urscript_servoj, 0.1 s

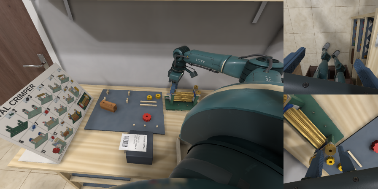R joints 36 81 -43 80 -96 82 158, 392 -576 140, 0 0 -100, -30 95 0, 33. L joints 101 77 -87 121 -81 100 -105, 360 329 298, 0 0 -100, 49 -87 0, 110. Torso joints 507. Base. Head -42 41. Camera 92 -57 593, 56 -51 -66, -67 -74 0
servoj([0.6304, 1.4143, -0.7531, 1.3879, -1.6754, 1.4368, 2.7635]) # right
rq_move(179) # right
servoj([1.7568, 1.3382, -1.5155, 2.1197, -1.4113, 1.7468, -1.8345]) # left
rq_move(0) # left
set_torso([0.507])
set_base([0.000, 0.000, 0.0000])
set_head([-0.7331, 0.7153])

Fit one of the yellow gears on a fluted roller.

servoj([0.7584, 1.3294, -0.7781, 1.3406, -1.7902, 1.6047, 2.6777]) # right
rq_move(134) # right
servoj([1.7565, 1.3351, -1.5159, 2.1160, -1.4114, 1.7471, -1.8351]) # left
set_base([0.000, 0.000, 0.0002])
